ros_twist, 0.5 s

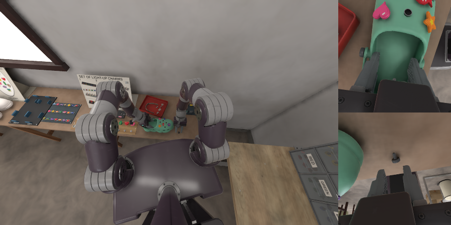R 287 -158 49, -38 13 -91, -31 -95 -1, 30. L 381 41 69, -8 -42 -90, -98 18 0, 50. Base. Head -13 61. Camera 7 -15 894, 47 -11 -87, -23 -97 0

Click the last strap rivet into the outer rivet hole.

right_twist: {linear: {x: -0.006, y: 0.000, z: -0.011}, angular: {x: 0.00, y: 0.01, z: 0.00}}
right_gripper: {position: 0.030}
left_twist: {linear: {x: 0.000, y: 0.000, z: 0.000}, angular: {x: 0.00, y: 0.00, z: 0.00}}
left_gripper: {position: 0.051}
cmd_vel: {linear: {x: 0.000, y: 0.000}, angular: {z: 0.000}}
head: {pan: 0.00, tilt: 0.00}
